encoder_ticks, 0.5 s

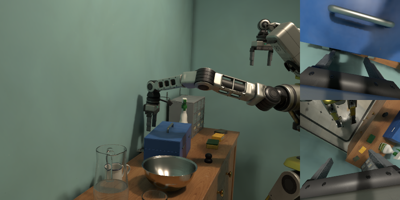R joints 154 2 -114 65 -25 104 -123, 341 15 483, 0 0 -100, 0 100 0, 110. L joints -37 112 11 59 -60 74 -152, 390 639 152, 3 4 -100, -79 61 0, 88. Torso joints 383. Camera -985 1195 526, 92 -36 -16, -36 -93 3
3805,2066,755,2785,1767,3234,653,110,1625,3328,2168,2721,1361,2888,314,88,383

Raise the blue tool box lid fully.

3805,2066,755,2785,1767,3234,654,110,1584,3319,2173,2731,1366,2849,316,88,383
